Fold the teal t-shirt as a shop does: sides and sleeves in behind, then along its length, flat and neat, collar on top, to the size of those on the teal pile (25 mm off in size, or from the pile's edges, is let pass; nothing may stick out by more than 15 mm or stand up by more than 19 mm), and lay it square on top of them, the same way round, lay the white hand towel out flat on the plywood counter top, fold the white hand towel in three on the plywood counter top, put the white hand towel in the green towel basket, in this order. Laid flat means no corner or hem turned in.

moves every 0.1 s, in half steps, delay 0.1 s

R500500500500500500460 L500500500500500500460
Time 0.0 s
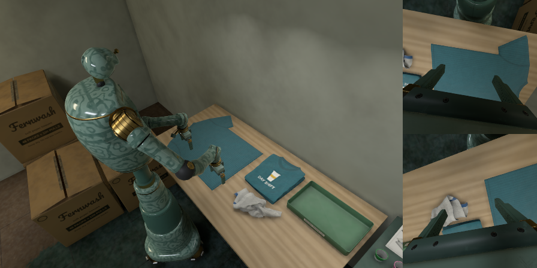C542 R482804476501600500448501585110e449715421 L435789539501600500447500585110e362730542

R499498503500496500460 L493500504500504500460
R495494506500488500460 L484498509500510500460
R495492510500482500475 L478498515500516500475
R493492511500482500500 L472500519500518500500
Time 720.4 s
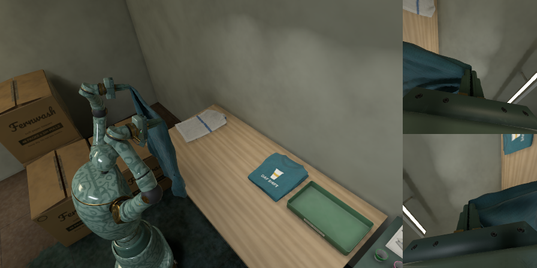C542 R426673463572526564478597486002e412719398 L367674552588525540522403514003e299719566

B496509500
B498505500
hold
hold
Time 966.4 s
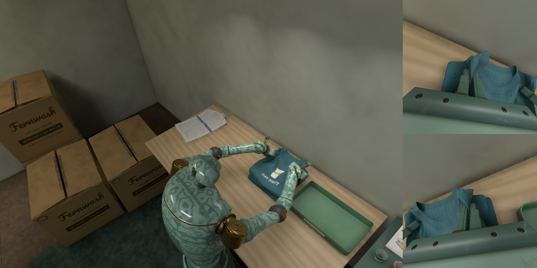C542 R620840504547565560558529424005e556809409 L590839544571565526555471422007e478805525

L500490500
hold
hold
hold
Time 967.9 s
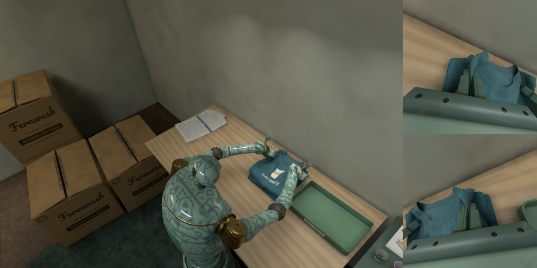C542 R619846504542570558557529423005e554806414 L590845544568570522556470423007e481805523

R497518499495498506500 L497520499495502506500
R496514499497500503500 L498516501497500505500
R497510499499500503500
hold
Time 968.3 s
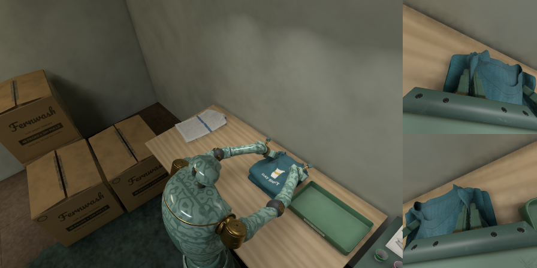C542 R619850504539573556556529423005e553804416 L589850544565573520557470423007e482805521

hold
hold
hold
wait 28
R500500500500500500517 L500502500500500500515
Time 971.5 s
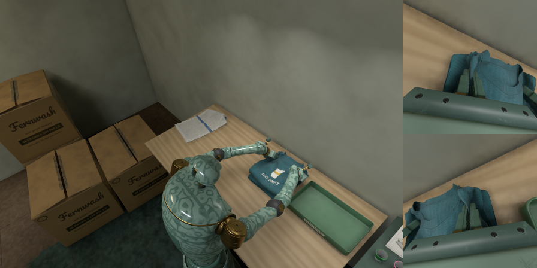C542 R619850504538573556556530423005e553804416 L589850544565573520557471423007e482805521

hold
hold
hold
hold
R499498498497500499500 L500498500501500502500
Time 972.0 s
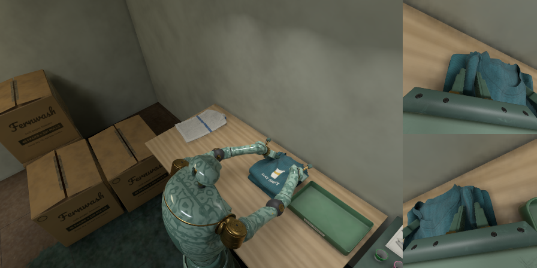C542 R619850504538573556556530423022e553804417 L590850544565573520557471423022e482805521

R505494494492500496500 L495494506504500505500
R507490489489500493500 L491492511511500507500
R507490487489500491500 L490490514513500509500
R508492485486500490500 L491490511513500509500
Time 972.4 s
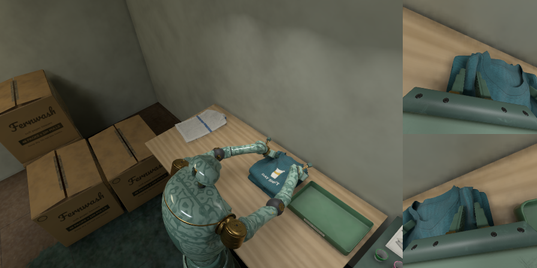C542 R620849502542575551558521421022e554803417 L588849546562575525558478421022e483803521

R512492484487500491500 L488490514513500509500
R513492481489500491500 L485492519511500509500
R512492479489500491500 L485492519511500509500
R514494479489500493500 L485494519511500507500
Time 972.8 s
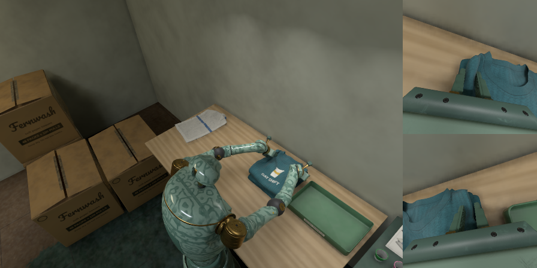C542 R623847499547576544559510420022e555803416 L586847550557576531559490420022e483802522

R514496479492500494500 L483496520508500506500
R514498479 L484500522
R514500479497500497500 L483500520503500503500
R514498477 L483498518503500503500
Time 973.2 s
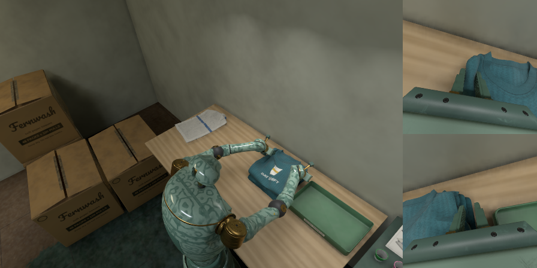C542 R627847494550577541559504419022e556803413 L582847554554577535559495419022e481802524

R504480480497500499500 L480480510
R495460483 L480460502
R490448480 L480450496
R490448480 L481448493
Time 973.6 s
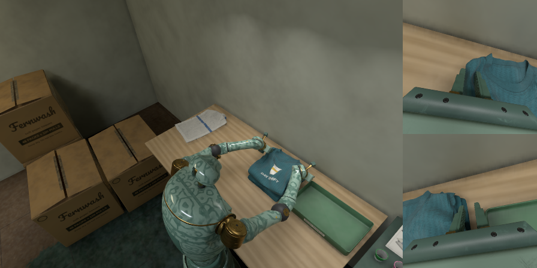C542 R626840490551577540559503419022e559805407 L578840556554577535559496419022e476801529

R490450482 L480448496
R491454484 L480454498
R493472490 L489472497
hold
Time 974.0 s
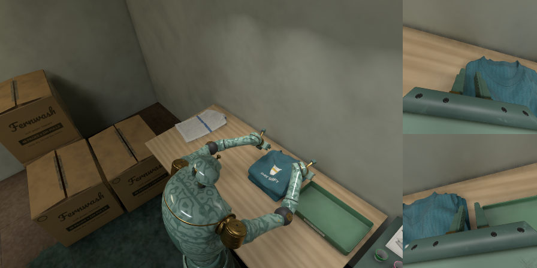C542 R625831486551577540559503419022e561805403 L574831555554577535559496419022e473798533

R500500500
hold
hold
hold
hold
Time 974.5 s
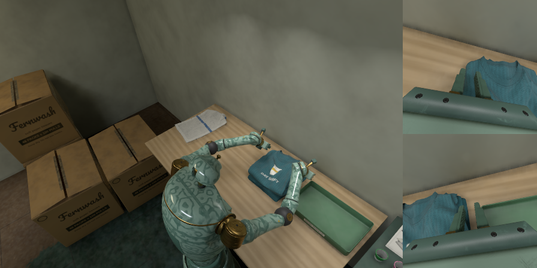C542 R625831486550577540559503419022e561805404 L574831555554577535559496419022e473798532

R495500510502500499492 L482492502496500501500
R489500524 L465486501492500500500
R485500532501500497500 L453482504489500499500
R484500536503500497500 L449482503489500499500
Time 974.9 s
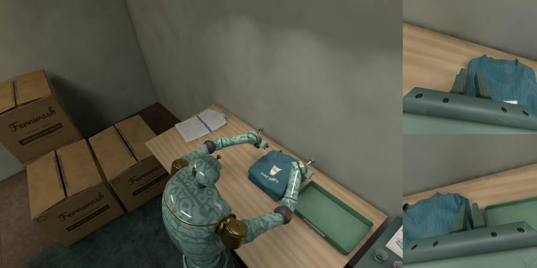C542 R623832491551576540559503419014e560804407 L568829555554578531559492420022e467798536

R485504538 L444478503488502502500
R484506536503500497500 L440478502484502503500
R482508537503500497500 L437478499482502502500
R484510536505500496500 L436480497481502500500
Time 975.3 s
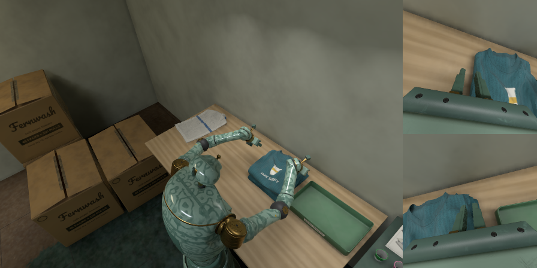C542 R620833499552574542559504419014e556802413 L555824555553582522558484420022e455797542

R489510531505500496500 L436480495481500500500
R491512524503500497500 L436480490482500502500
R491512519 L440482487482502503500
R494516514502500499500 L441484487482504503500
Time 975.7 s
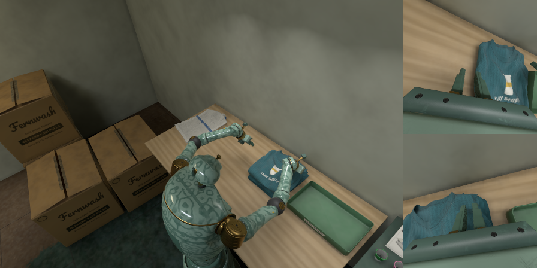C542 R618836505554572544559505420014e554801418 L541820554553584511558473423022e443795547

R495518512 L445484486484504501500
R497522509 L447486485484504503500
R497522509 L452488486484504503500
R498522507 L456490486486504502500
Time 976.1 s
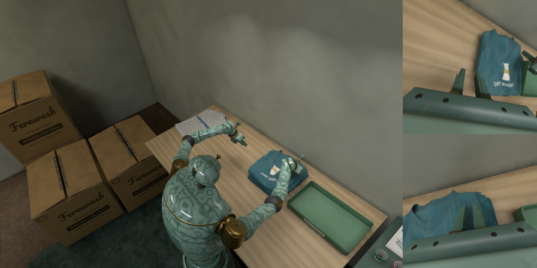C542 R617841508554572544559506420014e551801421 L530817551552585499556465425022e432793549

R497520505 L462492487488504502500
R497520503 L467492487488504502500
R498518501 L471494488490502501500
R500516500 L477494488492502500500
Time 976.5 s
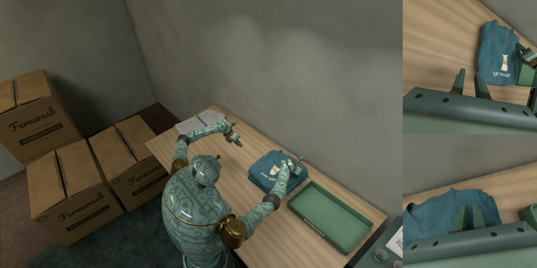C542 R617846509554572544559506420014e549801423 L522816548551585491554459426022e425791549

R500508500 L487496491494502502500
hold
hold
hold
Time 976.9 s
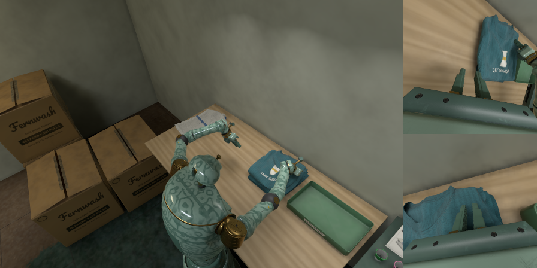C542 R617847509554572544559506420014e549801424 L521816547551585488554458427022e424790549

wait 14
R500500500
R500504500
R500508500
R499508498
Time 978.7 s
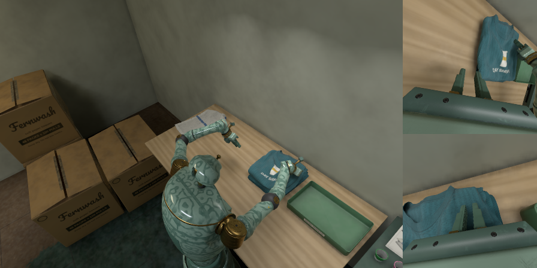C542 R617848509554572544559506420014e548800424 L521816547551585488554458427022e424790549

R501508497
R502506493
R503502491
R505502488
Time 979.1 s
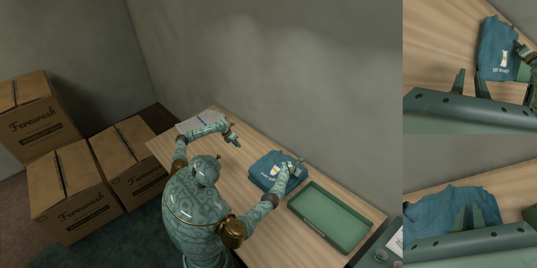C542 R617849509554572545559506420014e549801423 L521816547551585488554458427022e424790549

R505500488
R505500488
R507500487
R505500488
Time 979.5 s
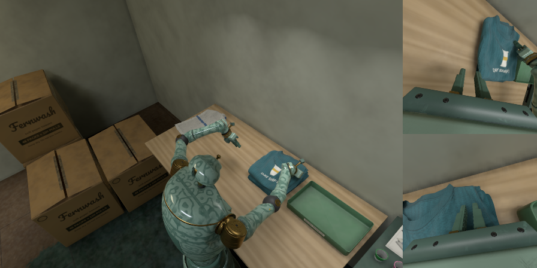C542 R618849506554572545559506420014e550803420 L521816547551585488554458427022e424790549

R505500488
hold
hold
hold
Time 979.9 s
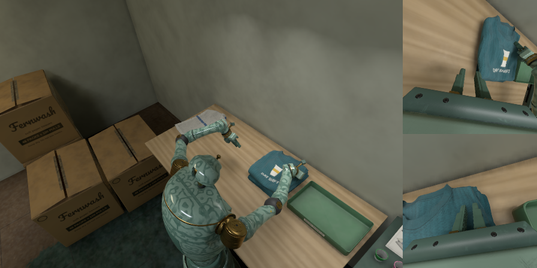C542 R619849505554572545559506420014e551804419 L521816547551585488554458427022e424790549

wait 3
R502500493497500499500
R503500489495500497500
R505500488495500497500
R505500488496500499500
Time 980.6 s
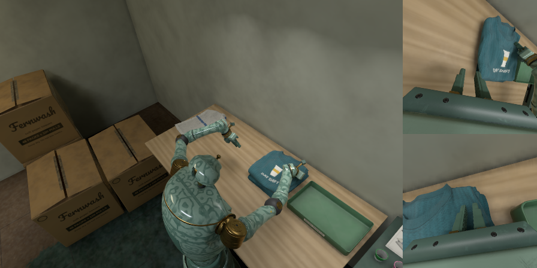C542 R619849503554572543559503420014e552805418 L521816547551585488554458427022e424790549

R505500488496500499500
R505500488495500497500
R505498488495500497500
R503498489496500499500
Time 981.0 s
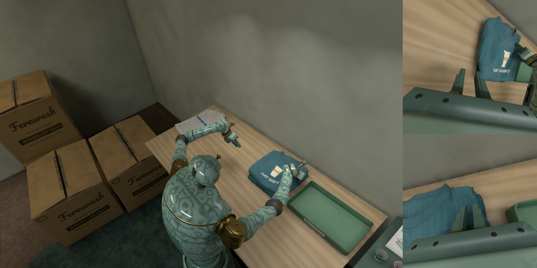C542 R621849501555573540559500420014e553805417 L521816547551585488554458427022e424790549

R502500493
hold
hold
hold
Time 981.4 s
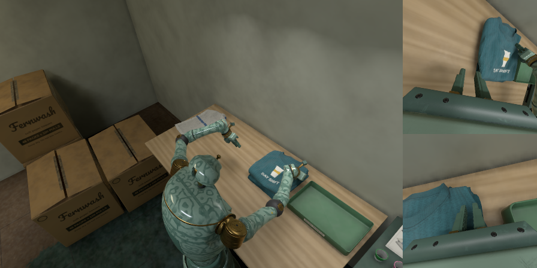C542 R621849500555573539559498420014e553805416 L521816547551585488554458427022e424790549

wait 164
R499494498 L505502503499500498518
R499488498 L510504505497500497500
R499486498 L515506508494500495500
R498482501 L519506507494500495500
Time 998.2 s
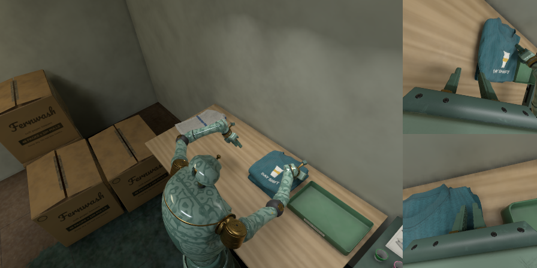C542 R621848500555573539559498420014e553805416 L522816548552584487553456428040e425792549

R497478499 L521510508492500494500
R497476497 L523512512492498494500
R495474497499502503500 L525514513492498494500
R495470497 L529516514494500494500
